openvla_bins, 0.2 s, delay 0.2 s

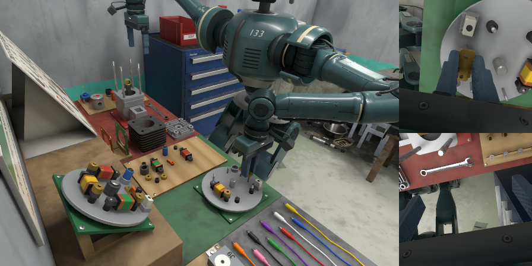R -241 -338 987, -5 84 54, -62 -46 64, 110. L 138 106 711, -6 84 54, -78 30 -55, 17. Base. Camera 525, 5 -84 -54

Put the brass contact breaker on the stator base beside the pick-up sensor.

128 128 128 128 128 128 255 128 131 130 128 128 128 0 128 128 128
